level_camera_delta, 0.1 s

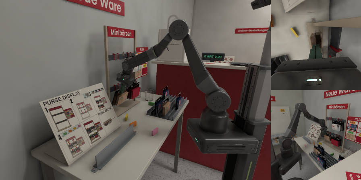R -102 338 1091, -30 94 16, -82 -34 45, 1. Base. Camera 524, 0 29 96, 100 -1 0

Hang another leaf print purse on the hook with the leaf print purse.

R500500500500500500513 B500500500
